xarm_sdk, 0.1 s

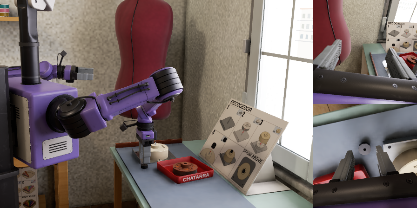R 451 -149 754, 0 0 -100, 48 88 0, 46. L 499 281 1044, 81 -59 -7, -59 -80 -12, 94. Base. Camera -565 -1204 1313, 70 68 -22, 70 -71 2
right.set_servo_cartesian([451.2, -149.0, 754.2, 179.9, 0.0, 151.5])
right.set_gripper_position(416)
left.set_servo_cartesian([499.3, 280.8, 1044.3, -120.7, -82.1, -95.6])
left.set_gripper_position(850)
base.move(0.0, 0.0, 0.0)

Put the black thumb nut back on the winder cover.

right.set_servo_cartesian([451.2, -148.9, 751.1, 179.9, 0.0, 138.5])
left.set_servo_cartesian([499.2, 280.7, 1044.4, -120.5, -82.1, -95.8])
base.move(0.1, 0.1, 0.0)
